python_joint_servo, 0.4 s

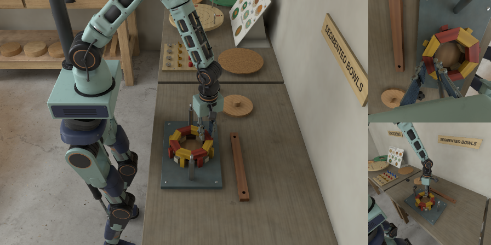R joints -1 37 -17 118 22 28 35, 444 -95 88, 1 0 -100, -92 -38 -1, 25. Torso joints 440. Base. Camera 367 -1033 1042, -1 72 -69, 100 0 0
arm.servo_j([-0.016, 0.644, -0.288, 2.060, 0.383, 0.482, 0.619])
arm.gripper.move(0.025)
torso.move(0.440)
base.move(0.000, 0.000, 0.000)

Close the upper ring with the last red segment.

arm.gripper.move(0.040)
